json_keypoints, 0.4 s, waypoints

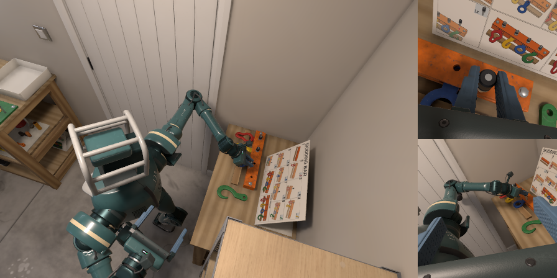R 287 -80 1345, -1 98 -20, 98 -3 -18, 110. L 420 462 973, 69 27 -67, 37 -93 1, 21. Base. Camera 440 -205 2063, -22 52 -83, 87 48 7
{"right": {"points": [288.5, -198.0, 1369.4, 223.1, -78.9, 1356.5, 351.0, -82.1, 1333.4]}, "left": {"points": [336.7, 429.4, 1053.6, 427.1, 442.8, 973.2, 412.1, 480.8, 973.0]}, "base": [0.0, 0.0, 0.000]}

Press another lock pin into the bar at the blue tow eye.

{"right": {"points": [288.3, -198.0, 1369.4, 223.0, -78.9, 1356.5, 350.9, -82.2, 1333.4]}, "left": {"points": [312.2, 462.3, 1050.6, 397.2, 491.2, 970.3, 388.7, 509.3, 970.4]}, "base": [-0.2, -0.1, 0.000]}
